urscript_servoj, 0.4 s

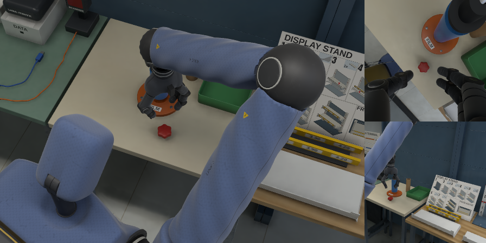R joints 146 7 -119 123 -42 35 -132, 517 109 136, 1 1 -100, 94 -35 1, 56, tips 0 -40 176, 15 38 178, -15 38 178. Torso joints 451. Camera -167 -453 1445, 44 31 -84, 61 -79 2
servoj([2.5436, 0.1192, -2.0710, 2.1468, -0.7367, 0.6141, -2.3027])
rq_move(162)
set_thumb([0.000, -0.040, 0.176])
set_index([0.015, 0.038, 0.178])
set_middle([-0.015, 0.038, 0.178])
set_torso([0.451])

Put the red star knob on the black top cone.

servoj([2.4752, 0.0878, -2.1223, 2.2131, -0.6931, 0.4744, -2.3794])
rq_move(161)
set_middle([-0.015, 0.039, 0.178])
set_torso([0.453])
